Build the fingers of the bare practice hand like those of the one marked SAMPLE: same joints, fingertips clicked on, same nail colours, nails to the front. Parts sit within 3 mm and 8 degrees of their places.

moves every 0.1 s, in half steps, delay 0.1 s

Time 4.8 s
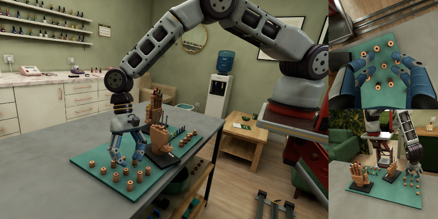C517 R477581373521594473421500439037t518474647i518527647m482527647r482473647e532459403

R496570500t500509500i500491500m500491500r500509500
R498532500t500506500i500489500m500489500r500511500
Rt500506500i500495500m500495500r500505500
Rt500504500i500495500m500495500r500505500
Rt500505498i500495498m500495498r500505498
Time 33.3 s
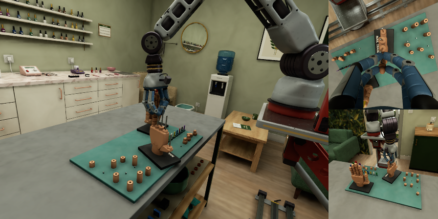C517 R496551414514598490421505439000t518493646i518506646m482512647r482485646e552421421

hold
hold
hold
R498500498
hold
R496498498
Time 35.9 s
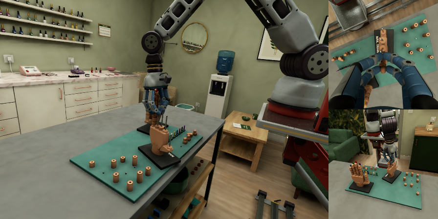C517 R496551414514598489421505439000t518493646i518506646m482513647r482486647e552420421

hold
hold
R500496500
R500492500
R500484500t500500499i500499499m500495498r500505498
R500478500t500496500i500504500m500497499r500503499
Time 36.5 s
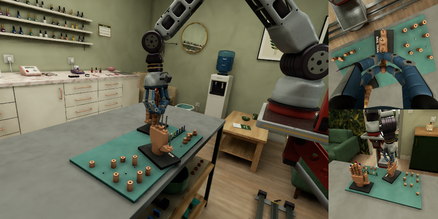C517 R496550414514598488421504439000t518493646i518506646m482513647r482486647e553420421

R500468502t500494501i500507501m500499500r500501500
R503462508500502500500t500495501
R515472524498514500500
R527494539496526500500i500501500m500501500
R532518547494532501500
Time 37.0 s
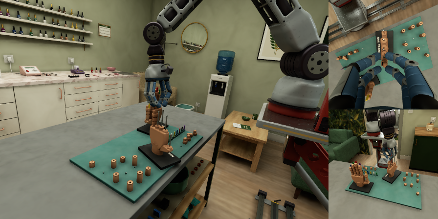C517 R498543417513598487417503444010t518487647i518513647m482512647r482488647e558415424

R529534541494534501500
R525540539496536500500
R522538536496536500500
R522536536496536500500
R522536534496536500500
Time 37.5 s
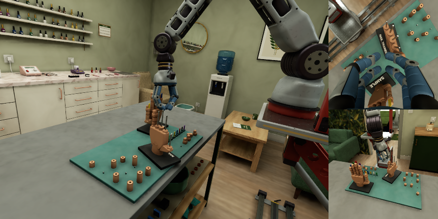C517 R504550426508598480405501468010t518487647i518512646m482512647r482488647e558415431

R520534532496536500500
R520534532494534503500
R520534532494534503500
R520534534494536501500
R520534534496536500500
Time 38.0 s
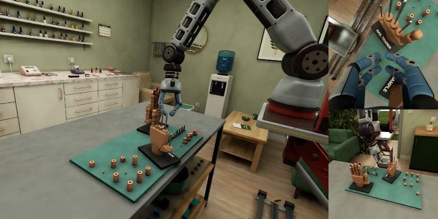C517 R509560435499596473400499502010t518487647i518512646m482512647r482488647e557419441

R520534534496536500500t500501500
R522536534496536500500
R522538538494536501500
R525542539494534501500
R527544543496534500500
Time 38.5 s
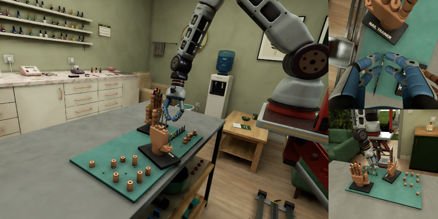C517 R514569445489595471406500533009t518488647i518512646m482512647r482488647e556423451

R529546543496532500500
R527544543496528502500
R522538534498516500500
R517528522500508500500
R507516511
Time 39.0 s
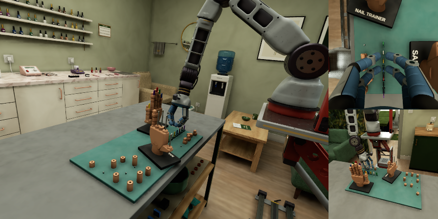C517 R520580454483594471415501553009t518488647i518512646m482512647r482488647e555430461

R505510505
hold
hold
R500500500
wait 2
R500516504
R503532506t500502500i500499500m500498500r500502500
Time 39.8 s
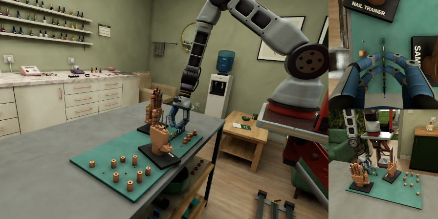C517 R521582456482594471416500554009t518488647i518512646m482512647r482488647e554432463

R502532504t500505500i500495500m500495500r500505500
R502518500t500505500
R498508500t500505500i500495500m500495500r500505500
Rt500504500i500495500m500495500r500505500
Rt500502499i500497499m500496499r500504499
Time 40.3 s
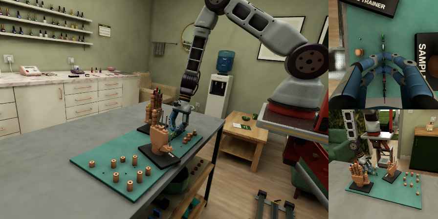C517 R521587456482594471416500554000t518493647i518508647m482508647r482492647e552436464

Rt500505497i500492496m500492496r500508496
Rt500503498i500496497m500495497r500505497
hold
Rt500502499
R500494500
R500482500
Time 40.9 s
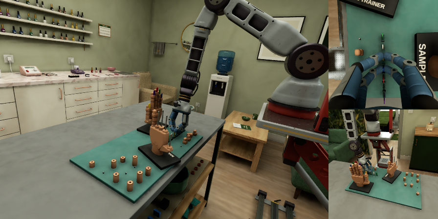C517 R521587456482594471416500554000t518494646i518507646m482507647r482492647e552436464

R495466493500496500500
R486450480500490500500
R478442466500480500500
R473442459500472500500
R471450457498466500500
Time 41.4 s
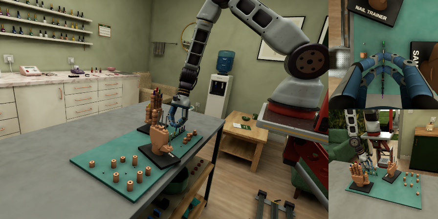C517 R518576452485594470411500545000t518494646i518507646m482507647r482492647e555427456

R473456457498462500500
R475460461498462500500
R478462464500462500500
R480464468500464500500
R480464468500464500500
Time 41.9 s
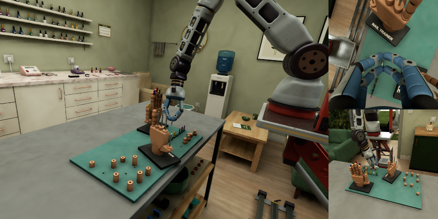C517 R513566442494594466402500518000t518494646i518507646m482507647r482492647e556422449

R480466468498462500500
R480466468498462500500
R480466468500462500500
R480464468500464500500
R478464468500464500500
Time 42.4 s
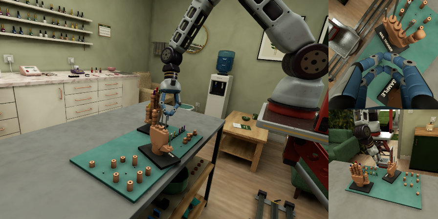C517 R508557433506594467402500482000t518494646i518507646m482507647r482492647e556419440

R478464466498464500500
R476462465500462500500
R474460463500462500500
R473458461500464500500
R474458463500468500500
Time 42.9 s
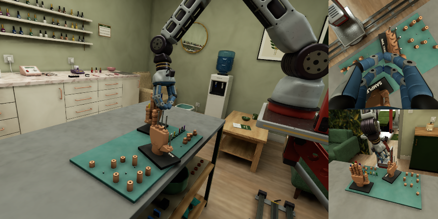C517 R502547424517594470413500451000t518494646i518507646m482507647r482492647e555418432

R476462467500476500500
R481472472500486500500
R488484481
R493492489498498500500
R495496495
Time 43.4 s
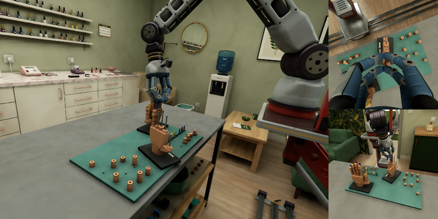C517 R498540418521594474421500439000t518494646i518507646m482507647r482492647e555418428

R498500496
hold
hold
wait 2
R504504502498502502500
R508508501497502506500
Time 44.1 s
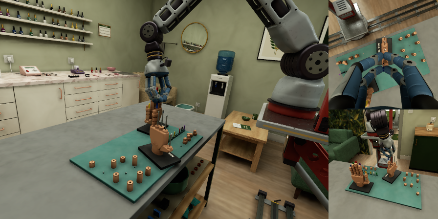C517 R497539417521594473421500439000t518494646i518507646m482507647r482492647e555418428

R506512501496502504500
R500514498
R498514498
R498510496
R498506498
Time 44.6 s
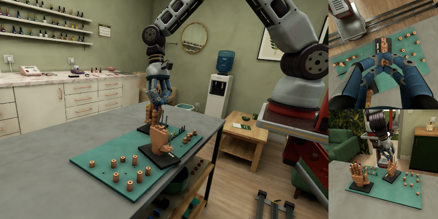C517 R498542417518594471420497440000t518494646i518507646m482507647r482492647e555418428

hold
hold
R500504500
R500510500
R500514500502500498500
R498514500504500496500
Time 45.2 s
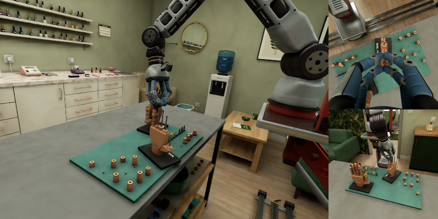C517 R498544416518594471420497440000t518494646i518507646m482507647r482492647e554420428

R498510498504500496500
hold
hold
hold
hold
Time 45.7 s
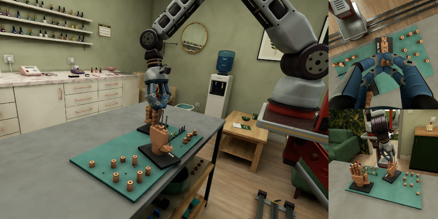C517 R498546416520594473420500440000t518494646i518507646m482507647r482492647e552421428

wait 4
Rt500501499i500498499m500497498r500503498
Rt500495500i500504500m500503499r500497499
Rt500488500i500510501m500510500r500490500
Rt500487501i500512501m500512501r500488501
Rm500510501r500490501
Rt500496500
hold
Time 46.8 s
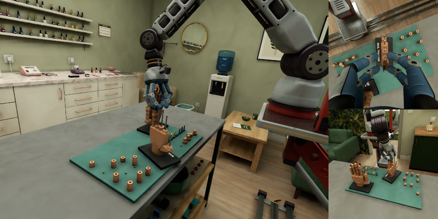C517 R498546416520594473420500440021t518481647i518518647m482518647r482482647e552421428

Ri500501500
hold
hold
R500490500
R500470500
R491458489502500500500
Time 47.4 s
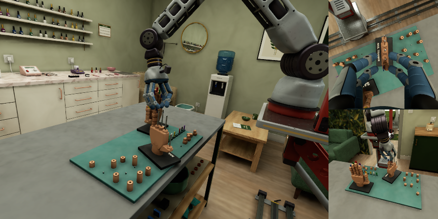C517 R498545416520594473420500440024t518480646i518520647m482520647r482480647e553421428

R475458473504500502500
R461486458507500505500
R454526451511500507500
R452564447513500509500
R451576445513500511500
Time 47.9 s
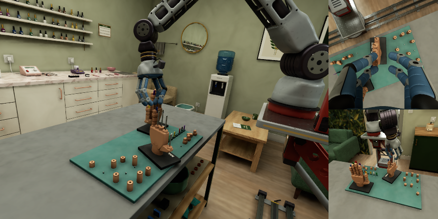C517 R488544406517596479420501440024t518480646i518520647m482520647r482480647e550423420

R451574445516500512500
R451574445516500512500
R454574447516498512500
R454576449516498512500
R452574447514500513500
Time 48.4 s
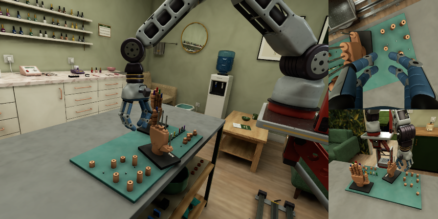C517 R477562394508599491421501439024t518480646i518520647m482520647r482480647e542434410

R452574447511500511500
R454572453509500509500
R461570458507500505500
R472558471504500504500
R484542482
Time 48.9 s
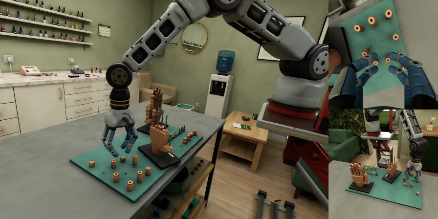C517 R466580383501600500421501439024t518480646i518520647m482520647r482480647e535452399

R493526493500500502500
R498516498
R500508500
hold
R498502500
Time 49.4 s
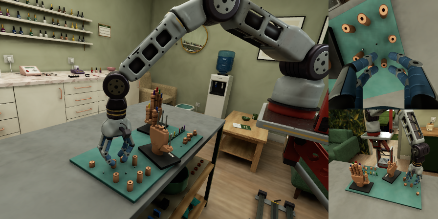C517 R465585381501600500421501439024t518480646i518520647m482520647r482480647e533459397

hold
hold
hold
R500520500
R500538498500500502500t500501500i500498500m500498500r500502500
R500538498t500505500i500495500m500495500r500506500
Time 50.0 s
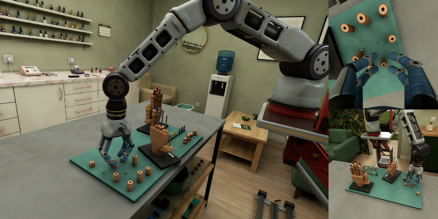C517 R464586381500600500421500439024t518480646i518520647m482520647r482480647e532460397

R500520500i500495500m500495500
R500508500t500501500i500498499m500498499r500502499
Rt500504498i500493497m500493497r500507497
Rt500507497i500489495m500488495r500512495
Rt500509497i500487496m500486495r500513495
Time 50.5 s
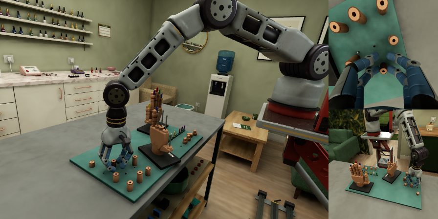C517 R464592381500600500421500439012t518486646i518513645m482515646r482485646e531464397

Ri500491497
R500494500i500496499
R500482500t500494503i500510504m500500501r500500501
R502462502
R504442504m500500501
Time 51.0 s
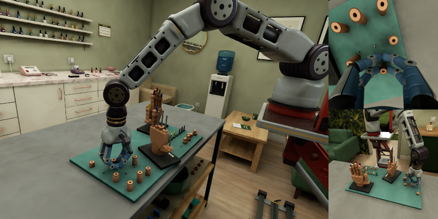C517 R464590381500600500421500439004t518489645i518508644m482515647r482485647e532461397

R509422509
R520412516r500502500
R531408527m500498500
R540410534r500502500
R549418539m500497499r500503499
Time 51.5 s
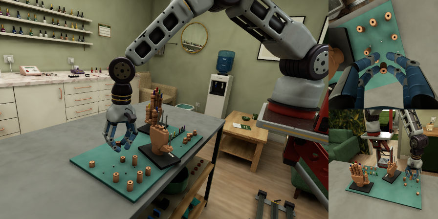C517 R469569385499600500421500439013t518486647i518514646m482516648r482484647e540441401

R555424542
R560432547
R562436551m500497498
R565440553
R567442555
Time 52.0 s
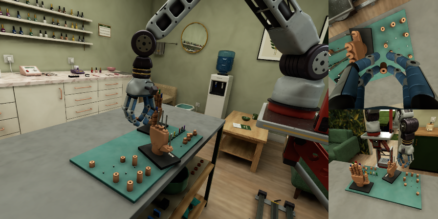C517 R482553395499600500421499439013t518486647i518514646m482516647r482485647e550424407

R564448551m500496499r500503498
R558456548r500504498
R549470539
R536484530
R522496518
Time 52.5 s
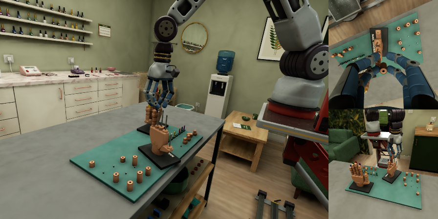C517 R497540408499600500421499439013t518486647i518514646m482515647r482485647e563410414

R509504509
Rr500504499
R500504500m500495499
R502502500
Rr500505499
